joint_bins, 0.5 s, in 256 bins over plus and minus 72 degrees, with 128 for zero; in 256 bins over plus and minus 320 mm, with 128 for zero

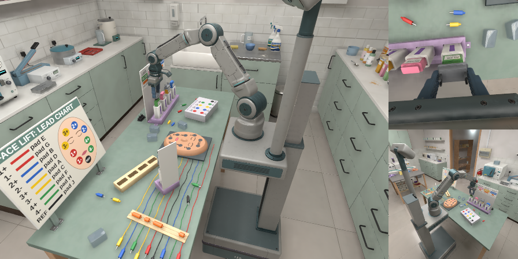R joints 26 36 17 86 -11 55 -7, 629 -142 194, 8 0 -100, 0 100 0, 49. Torso joints 564. Base. Camera 61 1022 831, 22 -78 -58, -96 -27 -1

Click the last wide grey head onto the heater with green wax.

128 129 127 130 128 125 128 91 128 128 128 128
